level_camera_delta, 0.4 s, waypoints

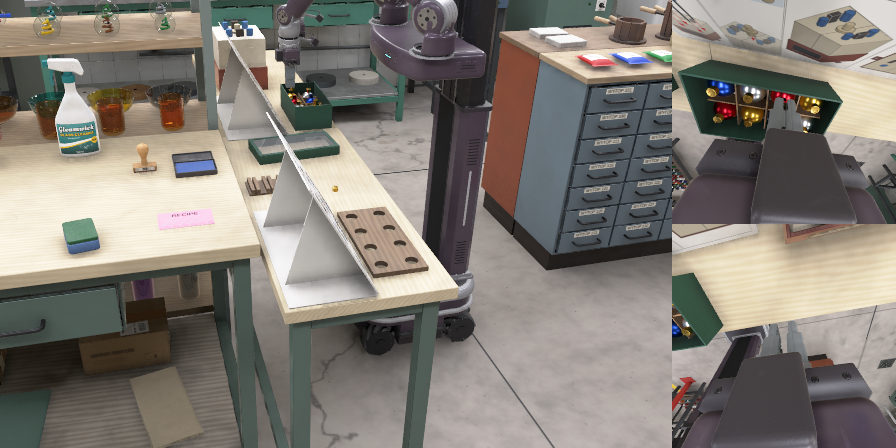R -131 708 2505, 0 100 1, -27 -1 96, 13. L -135 730 2243, 1 100 -1, -26 1 96, 4. Base. Camera 841, 1 49 87, 100 -2 0

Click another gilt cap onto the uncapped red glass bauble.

R500500500 L506519503500500500496
